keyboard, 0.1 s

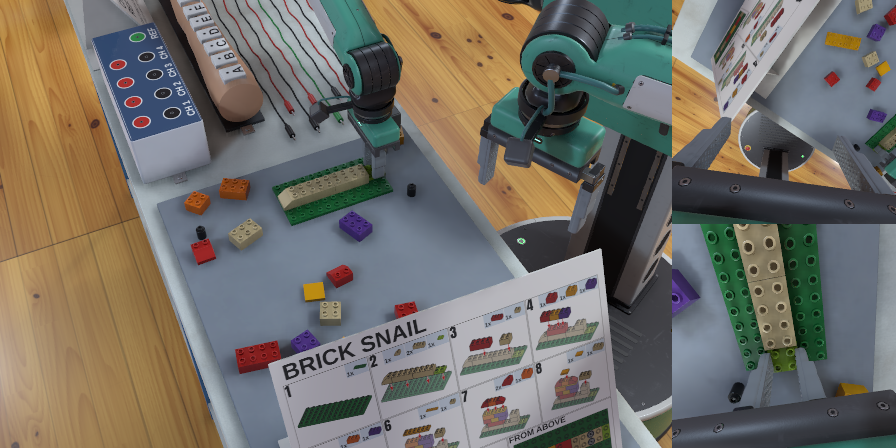R 34 979 995, 2 100 -1, -40 1 92, 25. L 203 671 625, 0 100 0, -75 0 66, 110. Base. Camera 1020, -3 75 66, 100 3 0

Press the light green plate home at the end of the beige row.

R> f2 x25
